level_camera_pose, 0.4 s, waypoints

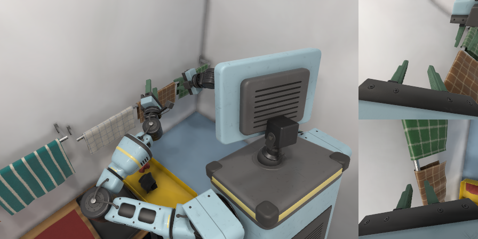R 8 644 912, -68 51 52, 39 86 -34, 30. L -104 566 779, -9 -25 96, 36 89 27, 50. Base. Camera 1099, 2 70 72, 100 -2 0
R502661478432551552539586466030 L474641445491475596536589527050 B500500500

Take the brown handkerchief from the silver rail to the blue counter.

L467647448467503594537592510050
